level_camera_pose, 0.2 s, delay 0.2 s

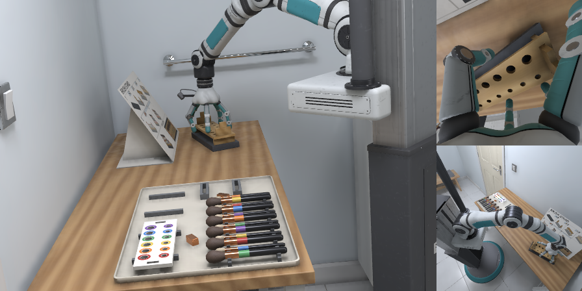R -88 518 2196, -3 100 -1, 94 3 33, 126, tips 0 -53 147, 112 -36 129, 46 65 146, -47 65 146, -110 -36 130. Base. Camera 571, -3 26 97, 100 10 0
R478630799497600499594503533126t500500500i500500500m500500500r500500500l500500500 B500500500

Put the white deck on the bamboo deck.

R478630799497600499594503533122t500510500m501502500r499502500l498500499
